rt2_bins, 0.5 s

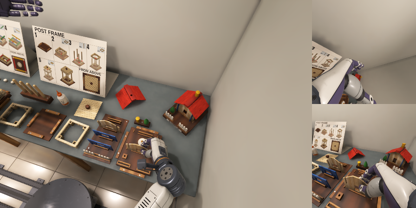R 506 -376 85, -10 58 -81, 95 30 9, 1, tips 15 38 124, 23 55 125, 7 53 125, -9 40 63, -22 39 57. L 547 37 542, 18 -98 1, -93 -17 33, 96, tips 15 12 123, 21 -106 124, 4 -106 125, -13 -107 122, -28 -104 102. Base. Camera 328 -521 766, 49 26 -83, 51 -86 3

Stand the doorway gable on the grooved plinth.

0 128 128 128 128 128 128 212 128 118 129 128 136 128 128 138 129 128 128 128 128 128 129 128 128 128 128 128 128 0 128 128 128 128 128 128 128 128 128 128 128 128 128 128 128 128 128 128
